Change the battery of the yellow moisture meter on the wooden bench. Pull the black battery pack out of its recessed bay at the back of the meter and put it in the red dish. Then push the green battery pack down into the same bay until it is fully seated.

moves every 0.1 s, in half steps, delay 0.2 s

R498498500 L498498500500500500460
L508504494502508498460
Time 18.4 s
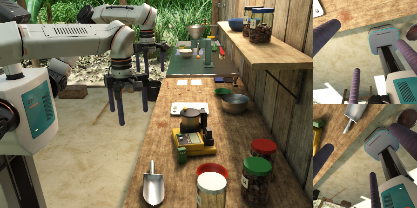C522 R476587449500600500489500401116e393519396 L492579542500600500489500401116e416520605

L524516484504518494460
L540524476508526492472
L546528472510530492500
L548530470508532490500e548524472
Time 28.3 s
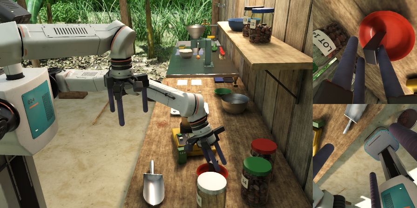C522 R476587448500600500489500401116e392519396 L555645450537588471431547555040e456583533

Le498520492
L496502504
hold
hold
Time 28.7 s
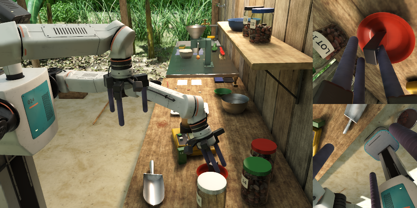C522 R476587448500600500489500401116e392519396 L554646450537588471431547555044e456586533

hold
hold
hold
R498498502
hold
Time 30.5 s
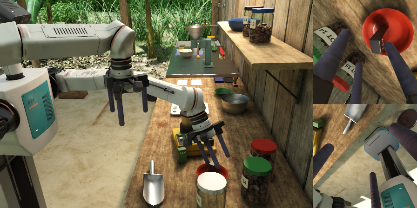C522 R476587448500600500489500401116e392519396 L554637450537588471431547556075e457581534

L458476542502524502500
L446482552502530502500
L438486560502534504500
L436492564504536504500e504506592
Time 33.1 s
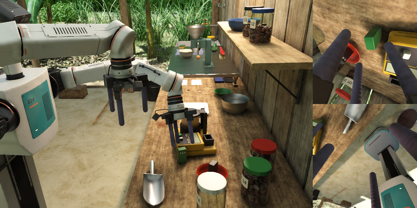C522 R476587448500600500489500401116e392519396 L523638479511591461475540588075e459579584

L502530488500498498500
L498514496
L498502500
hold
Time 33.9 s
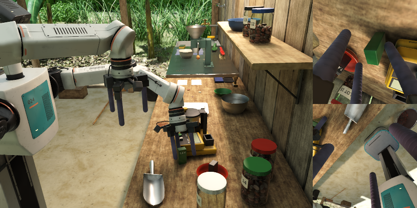C522 R476587448500600500489500401116e392519396 L524647475511592461475540588067e460584580

hold
hold
L500474502498496500460
L500450504498490500500
L502438506500480500500
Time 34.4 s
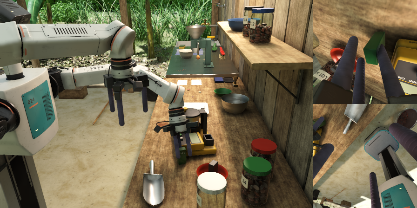C522 R476587448500600500489500401116e392519396 L524647475511592461475540588041e460584580

L506436506500468500500e496460496
L510436508500464500500e496458492
L514438514502462500500e494454490
L518440518502462500500e494458488
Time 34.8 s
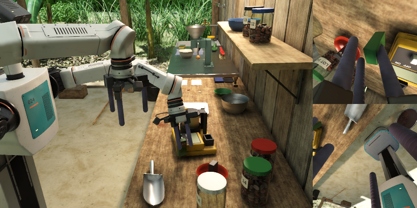C522 R476587448500600500489500401116e392519396 L526636476517591463461541583041e459576581

L524444522500464500500
L530450528500464498500
L534456534500462498500
L540466538500462500500
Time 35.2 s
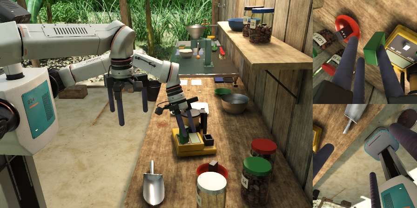C522 R476587448500600500489500401116e393519396 L530623479527591470439540568040e457566580

L544476542500462500500
L546486542500462500500e500496482
L546494544500464500500
L546502544500464500500
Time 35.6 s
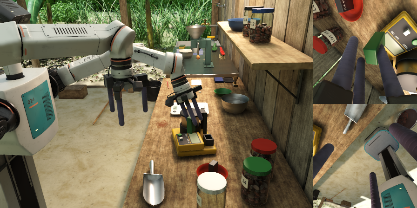C522 R476587448500600500489500401116e393519396 L540616487535591479422541547040e456559578

L546504544500462498500
L544512542502462498500
L540520540502462498500
L534534536500462498500e510524470
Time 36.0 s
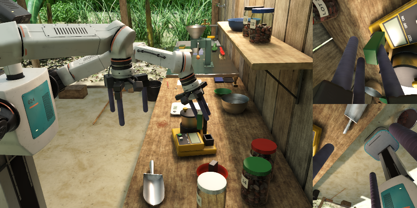C522 R476587448500600500489500401116e392519396 L551616497539592489411540523040e456558574

L528542530500466500500
L516546520500476500500
L506540510500486498500
L498522504
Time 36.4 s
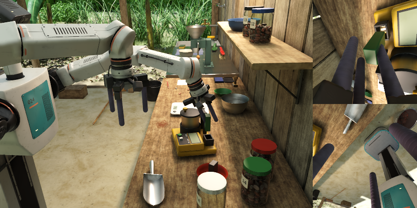C522 R476587448500600500489500401116e392519396 L559624504540592501408540497040e458562567

L496504502
hold
hold
hold
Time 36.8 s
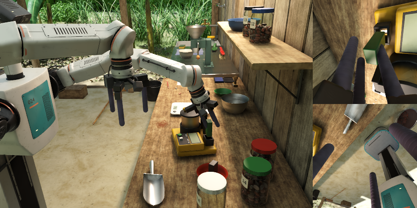C522 R476587448500600500489500401116e392519396 L560629505541591504409541492040e458563566

hold
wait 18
L496502502500498500500
L496506504500496500500
L496508502
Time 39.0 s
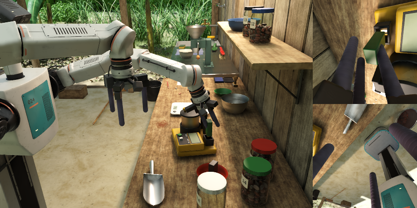C522 R476587448500600500489500401116e392519396 L560629505541591504409541492040e458563566

L496508502
L496508502
L498508502
L498508502
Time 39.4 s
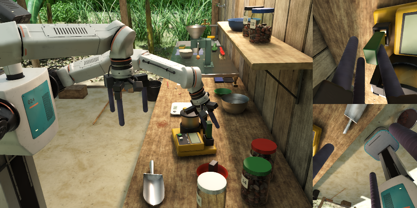C522 R476587448500600500489500401116e392519396 L560632506540591504409541490040e458564566

L498508502
L496508500
L496508500
L496508502
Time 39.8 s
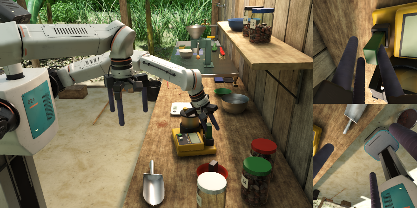C522 R476587448500600500489500401116e392519396 L560634506541591504409541490040e459565566

L498508502e504518496
L498508502e506520494
L498510502
L496508502
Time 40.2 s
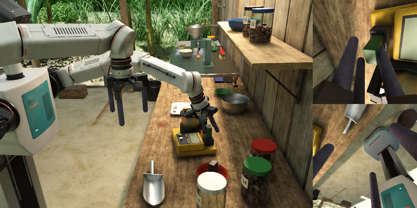C522 R476587448500600500489500401116e392519396 L560637506541591504409541490040e459566566

L496508502
L498508502
L498508500
L496510500
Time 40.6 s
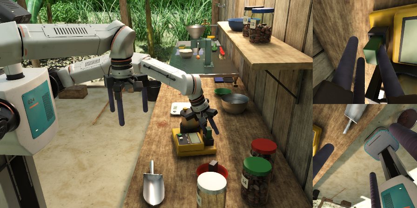C522 R476587448500600500489500401116e392519396 L560639506541591504409541490040e459568567

L496514500
L498520500
L498524500
L498500500
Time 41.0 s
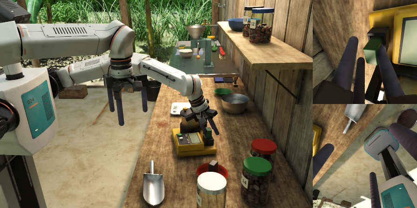C522 R476587448500600500489500401116e393519396 L560640506541591504409541490040e459568567

hold
hold
hold
hold
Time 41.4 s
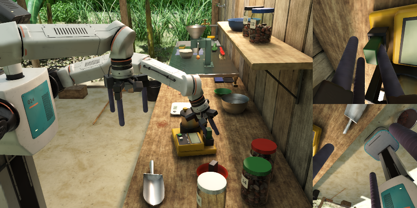C522 R476587448500600500489500401116e393519396 L560640506540591504409541490040e459568566

hold
hold
hold
hold
hold
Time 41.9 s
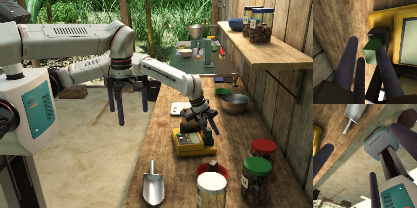C522 R476587448500600500489500401116e392519396 L560640506541591504409541490040e459568566

hold
hold
hold
L498500502500500500534
L496500502
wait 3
L498480500
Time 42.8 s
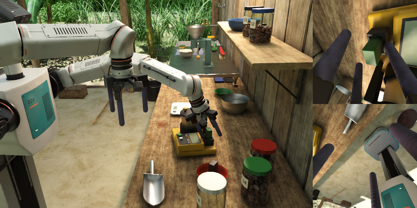C522 R476587448500600500489500401116e392519396 L560640506540591504409541490075e459568566

L498460500
L496436502
L496418502e494478490
L498408502e496480484
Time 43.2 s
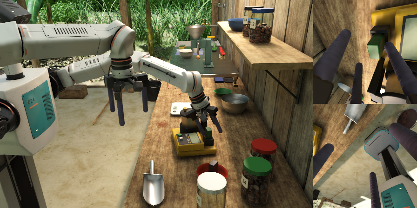C522 R476587448500600500489500401116e392519396 L560634506541591504409541490075e459566566

L498412502500500500540e494480482
L498426502500500500540
L496446502500500500540
L496470500500500500540
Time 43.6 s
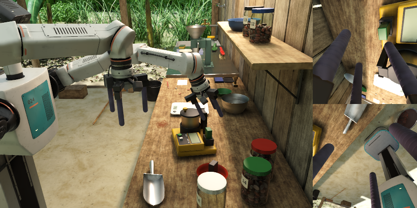C522 R476587448500600500489500401116e392519396 L560615506541591504409541490075e457559565

L498488500
hold
hold
hold
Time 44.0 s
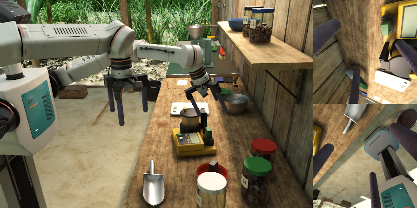C522 R476587448500600500489500401116e392519396 L560610505540591504409541490115e456556563

hold
hold
hold
hold
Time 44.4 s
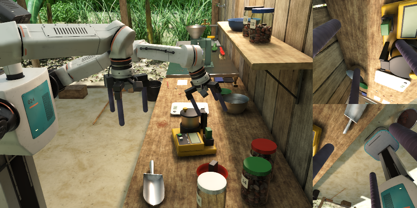C522 R476587448500600500489500401116e392519396 L560610506541591504409541490115e456556563

hold
hold
hold
hold
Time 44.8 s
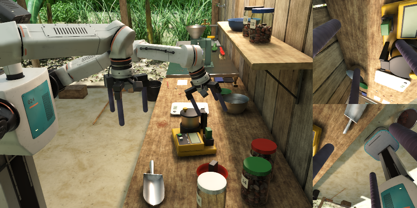C522 R476587448500600500489500401116e392519396 L560610506541591504409541490115e456556563

done
